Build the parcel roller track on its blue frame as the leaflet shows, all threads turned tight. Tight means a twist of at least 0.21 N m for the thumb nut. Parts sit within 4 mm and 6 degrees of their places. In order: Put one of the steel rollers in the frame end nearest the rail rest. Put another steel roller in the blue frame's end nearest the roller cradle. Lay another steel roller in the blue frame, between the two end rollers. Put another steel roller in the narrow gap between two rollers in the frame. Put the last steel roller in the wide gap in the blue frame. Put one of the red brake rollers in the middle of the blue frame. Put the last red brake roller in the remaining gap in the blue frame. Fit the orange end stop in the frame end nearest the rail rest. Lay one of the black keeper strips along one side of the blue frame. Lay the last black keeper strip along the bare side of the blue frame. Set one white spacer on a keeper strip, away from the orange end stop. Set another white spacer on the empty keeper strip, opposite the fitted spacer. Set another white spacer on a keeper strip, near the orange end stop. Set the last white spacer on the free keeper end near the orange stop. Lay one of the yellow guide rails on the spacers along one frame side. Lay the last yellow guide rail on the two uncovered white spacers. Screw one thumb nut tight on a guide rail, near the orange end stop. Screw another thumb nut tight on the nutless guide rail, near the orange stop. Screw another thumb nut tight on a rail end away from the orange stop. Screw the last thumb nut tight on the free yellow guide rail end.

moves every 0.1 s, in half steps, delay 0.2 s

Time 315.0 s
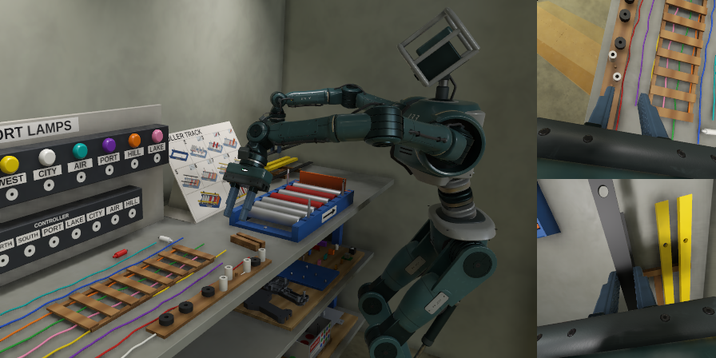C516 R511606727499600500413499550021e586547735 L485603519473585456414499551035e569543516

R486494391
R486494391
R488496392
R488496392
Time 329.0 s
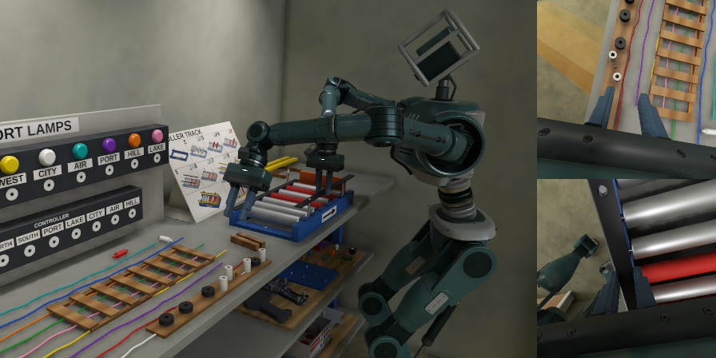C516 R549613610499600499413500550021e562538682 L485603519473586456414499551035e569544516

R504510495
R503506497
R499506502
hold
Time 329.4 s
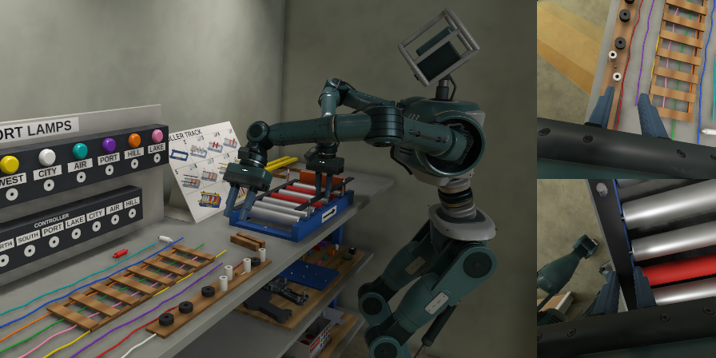C516 R549616610499600499413499550021e562540681 L485603519473585456414499551035e569544516

hold
hold
R499520502 L496504471
R499540502 L490510439
R502550501 L488524417
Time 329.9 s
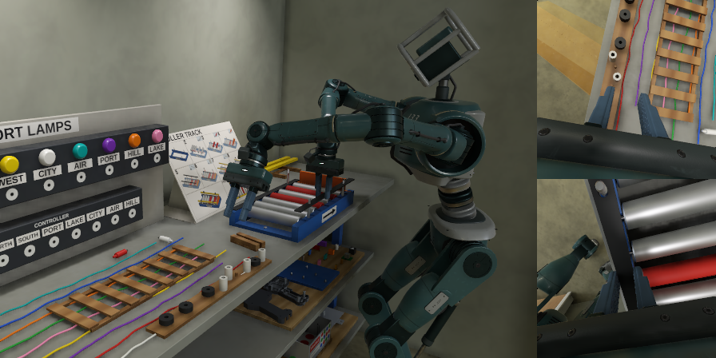C516 R549617610499600499413500550021e562540681 L485603519473586456414499551035e569544516

R502546501 L488538415
R500528500 L490556422
R499516502500500500510 L489570436
R499516502501500496507 L489572454
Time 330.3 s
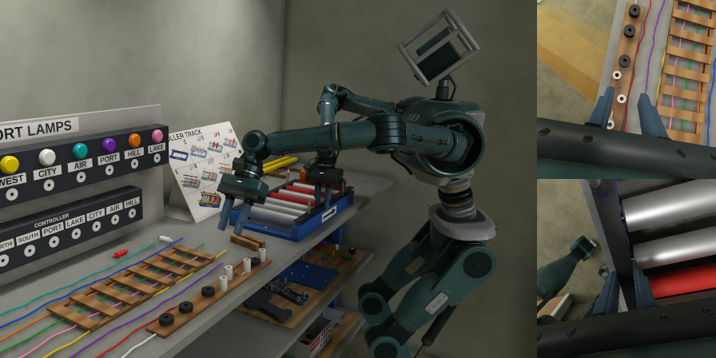C516 R549625610499600499413499550021e561544680 L483608504473586456414499551035e570548514

R499510502 L492562469
R496482501499500497500e503488503 L495536485
R496448501498500499503e509468510 L497514497
R500414511
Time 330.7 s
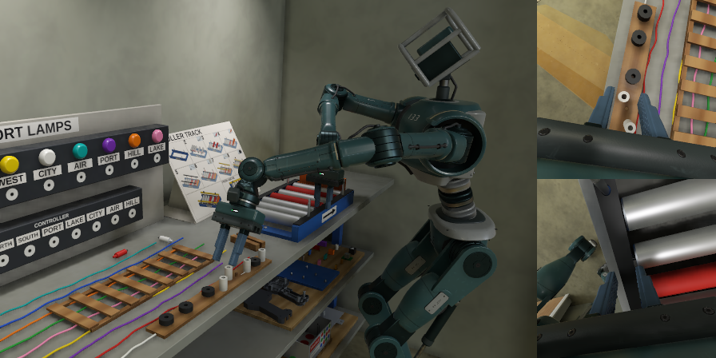C516 R549625610498600500413499550028e561544680 L481622493473586456414499551035e568556514

R502406529500502500500
R499432561500504500500
R500464589501506498500
R502486607501508498500
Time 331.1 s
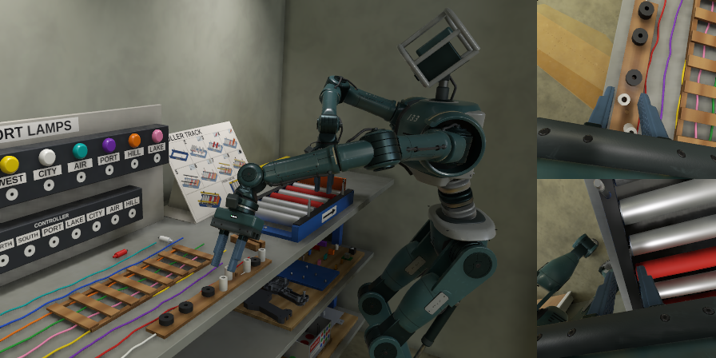C516 R549610613498600499414499551031e563536685 L481624492473586456414499551035e568557514

R501494609500508500500
R501500609500508500500e541498598
R501500609501508498500e547500594
R501500609501506498500e553506589
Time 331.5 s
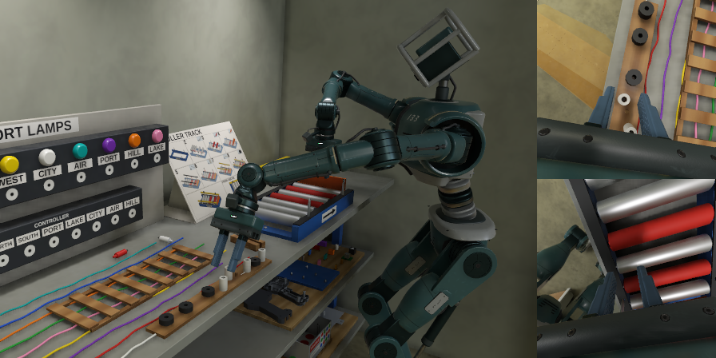C516 R549605634498600499416499555031e570533705 L481624492473586456414499551035e568557514

R501500609500506500500
R500500611502508501500
R500500611503508499500
R499500608501508498500
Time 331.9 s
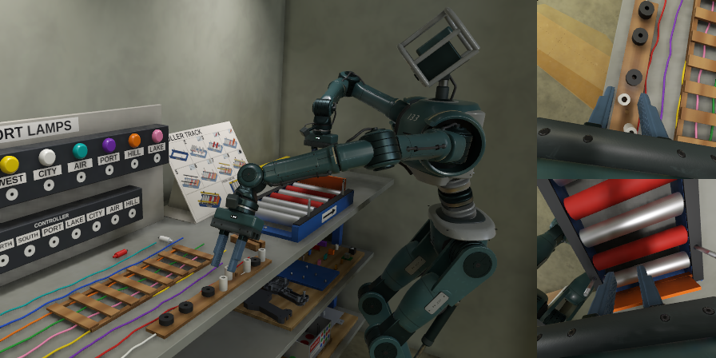C516 R549605658499600498419500559031e581535725 L481624492473586456414499551035e568557514

R499500608500508500500
R501500609502508501500e571520551
R501498609502508501500
R499498608501508498500
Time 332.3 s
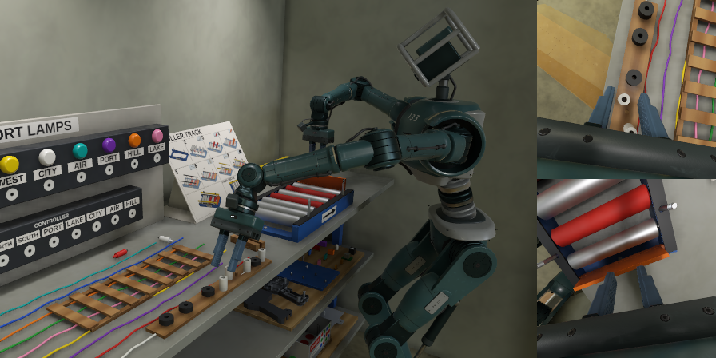C516 R549605681499600498423500564031e596541741 L481624492473586456414499551035e568557514

R501500609501506498500
R499500608502506501500 L500500500
R499500608502508501500
R499500608502508501500
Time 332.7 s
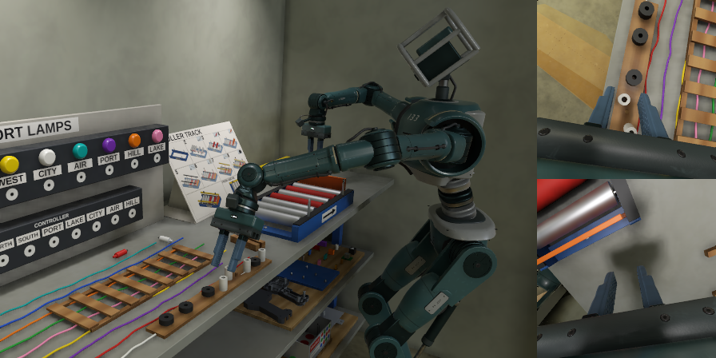C516 R549605705499600499427500568031e611546749 L481624492473586456414499551035e568557514

R501500609501508498500
R501498609500508500500e531508507
R498498610502508501500e528506506
R499498608502508501500
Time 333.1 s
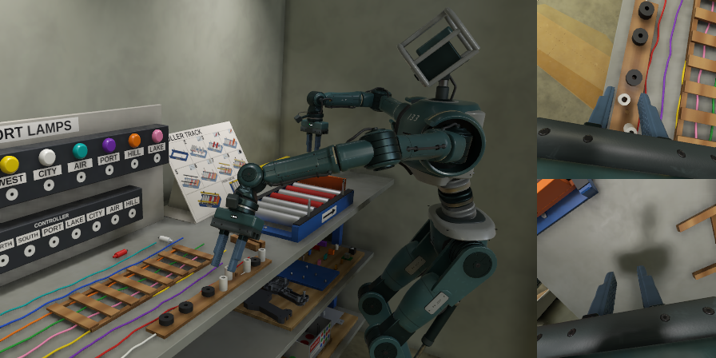C516 R549605728499600499431500572031e621552753 L481624492473586456414499551035e568557514

R501502609501508498500
R499500608502508501500
R499498608502506501500
R499498608502506501500
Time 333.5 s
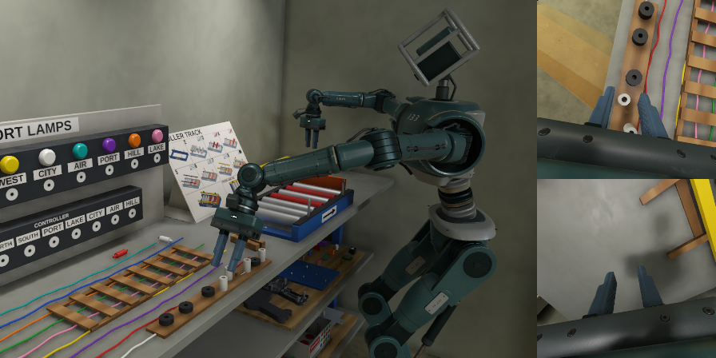C516 R550604752499600499435500576031e625554754 L481624492473586456414499551035e568557514

R499500608502508501500
R498500610502508501500
R498498606502508501500e445480487
R496498592502506501500e441484481
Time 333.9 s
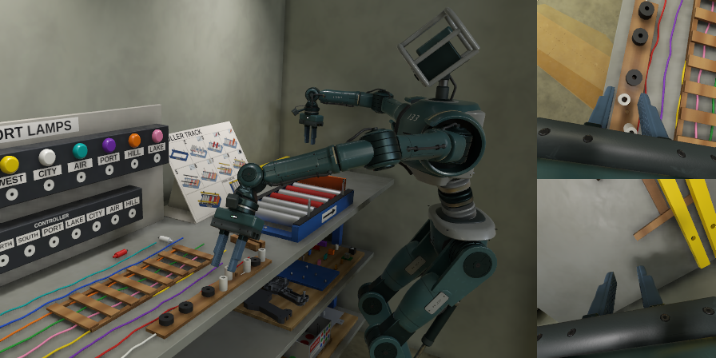C516 R550604776499600499439500580031e622553754 L481624492473586456414499551035e568557514

R497496573502504501500
R498500542
hold
hold
